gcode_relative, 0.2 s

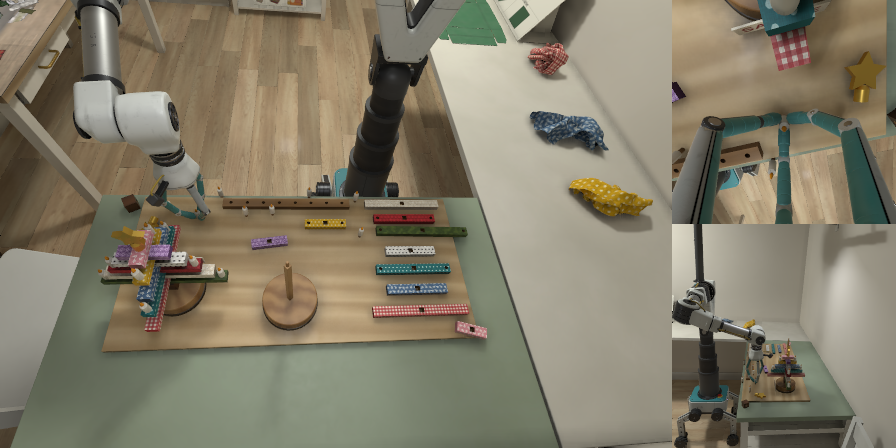R 380 -508 43, 0 0 -100, -70 -71 0, 7, tips 0 -10 199, 9 5 199, -9 5 199. Base. Camera 823 -270 740, -51 11 -85, 6 99 9

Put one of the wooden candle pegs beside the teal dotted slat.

G91 G1 X11.1 Y34.9 Z10.2 A0.0 B0.0 C-1.2 S0.0
